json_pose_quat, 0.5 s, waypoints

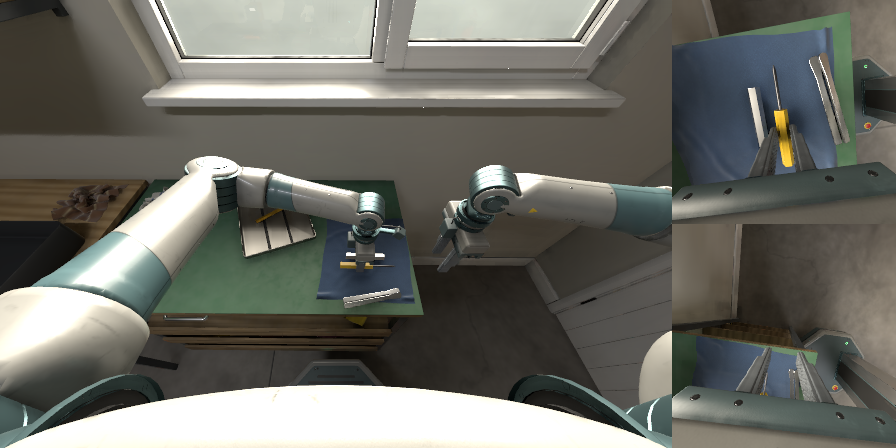R 432 -288 142, 0 0 -100, -100 1 0, 46. L 470 -78 38, 0 0 -100, -100 3 0, 22. Base. Head 0 52. Camera 131 -2 688, 61 0 -79, 0 -100 0
{"right": {"position": [0.432, -0.288, 0.142], "rotation": [0.000, -0.705, 0.710, -0.001], "gripper": 0.046}, "left": {"position": [0.470, -0.078, 0.038], "rotation": [0.000, 0.697, -0.717, 0.000], "gripper": 0.022}, "base": [0.000, 0.000, 0.000], "head": [0.001, 0.908]}

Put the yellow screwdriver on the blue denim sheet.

{"right": {"position": [0.432, -0.289, 0.142]}, "left": {"position": [0.470, -0.078, 0.029], "rotation": [0.000, 0.697, -0.717, 0.001], "gripper": 0.017}, "head": [0.004, 0.907]}
